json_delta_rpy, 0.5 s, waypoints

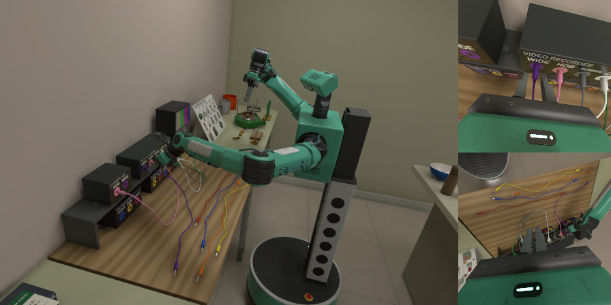R 410 92 452, 15 34 -93, 0 94 35, 5. L 733 438 178, 71 1 -71, 1 -100 0, 28. Base. Camera 168 1435 785, 20 -89 -42, -96 -26 8

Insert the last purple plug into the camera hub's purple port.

{"right": {"position": {"x": -1.3, "y": 0.4, "z": 0.4}, "grip": 0.07}, "left": {"position": {"x": -111.5, "y": 38.6, "z": 3.5}, "rotation": {"roll": 0.1, "pitch": 0.1, "yaw": 19.9}}, "base": {"forward": -0.1, "left": 0.0, "turn_left": 0.0}}
